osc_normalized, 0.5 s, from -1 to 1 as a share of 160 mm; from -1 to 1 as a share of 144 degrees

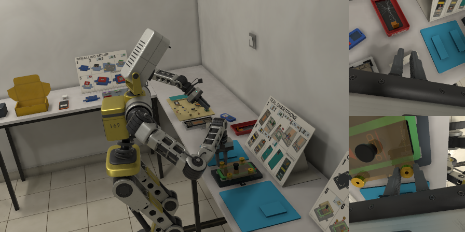R 411 -149 833, 0 0 -100, -99 -12 0, 26. L 425 277 948, 63 -33 -70, -47 -88 0, 14. Base. Camera 119 -1704 1835, 5 91 -42, 99 -10 -10

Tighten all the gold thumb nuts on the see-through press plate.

[0.000, 0.000, -0.003, 0.000, 0.000, -0.010, 0.31, 0.000, 0.000, 0.000, 0.000, 0.000, 0.000, 0.74, 0.000, 0.000, 0.000]
